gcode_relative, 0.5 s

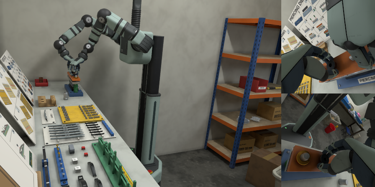R 470 -107 139, 0 0 -100, -83 55 0, 23, tips 13 19 104, 20 55 105, 6 55 105, -8 34 55. L 472 -5 139, 0 -1 -100, -93 -36 0, 23, tips 13 -21 104, 20 -56 105, 5 -57 105, -8 -34 55. Base. Camera 734 1629 470, -41 -87 -26, -91 40 8

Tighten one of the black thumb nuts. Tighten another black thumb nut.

T1 G91 G1 X0.4 Y0.6 Z0.0 A0.0 B0.1 C-30.2 S7.0
T1 M100 (thumb) 0.1 0.6 -1.0
T1 M100 (index) 0.1 -1.2 0.0
T1 M100 (ring) 0.0 -0.8 -2.5
T2 G91 G1 X-0.6 Y-0.1 Z0.1 A-0.1 B-0.2 C-30.3 S6.9
T2 M100 (thumb) -0.4 -3.2 -1.1
T2 M100 (index) -0.6 2.1 -0.5
T2 M100 (middle) 0.0 1.3 -0.1
T2 M100 (ring) 0.0 -0.2 -3.9
